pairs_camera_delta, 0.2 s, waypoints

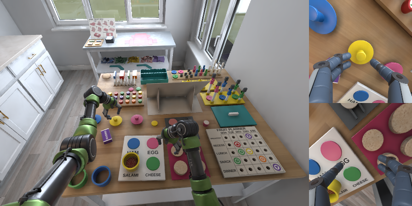R 75 242 793, -1 70 71, 88 34 -33, 82, tips 0 -50 145, 12 49 147, -12 49 147. L -277 80 975, 1 70 72, 83 -40 38, 44, tips 0 31 145, 12 -30 146, -12 -30 146. Base. Camera 1691, 0 -70 -71

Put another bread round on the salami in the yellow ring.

R: position x=+51 y=-6 z=+15 rotation rx=-0.1 ry=+5.6 rz=+5.0 grip=+1 thumb thumb_x=+0 thumb_y=+0 thumb_z=+0 index index_x=+0 index_y=+0 index_z=+0 middle middle_x=+0 middle_y=+0 middle_z=+0 | L: position x=+0 y=+0 z=+0 grip=-1 thumb thumb_x=+0 thumb_y=+0 thumb_z=+0 index index_x=+0 index_y=+0 index_z=+0 middle middle_x=+0 middle_y=+0 middle_z=+0 | base forward=+0 left=+0 turn_left=+0.0
